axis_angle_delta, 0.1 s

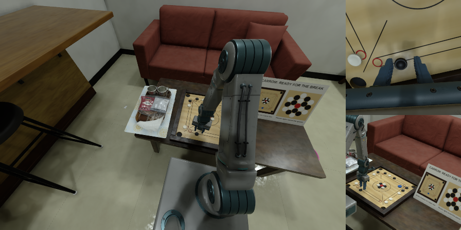R 417 82 531, -1 0 -100, -17 -98 1, 38. Base. Camera -6 167 1266, 56 13 -82, 23 -97 0

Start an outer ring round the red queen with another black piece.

position: -1.8 0.9 -0.3; rotation: 0.03 -0.08 -1.00 2.0
base: 0.0 0.0 0.0
